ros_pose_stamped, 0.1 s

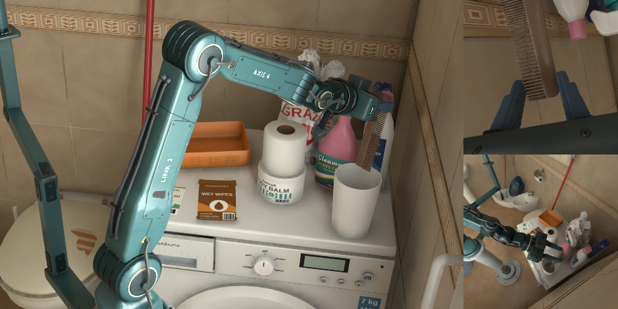R 608 30 316, 93 5 -38, -5 100 0, 39. Camera -379 -727 958, 53 65 -55, 79 -61 4
pose: {position: {x: 0.6081, y: 0.0298, z: 0.3156}, orientation: {x: -0.019, y: 0.829, z: 0.015, w: 0.558}}
gripper: {position: 0.0390}

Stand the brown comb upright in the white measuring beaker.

pose: {position: {x: 0.6081, y: 0.0298, z: 0.3046}, orientation: {x: -0.020, y: 0.830, z: 0.015, w: 0.558}}
gripper: {position: 0.0311}
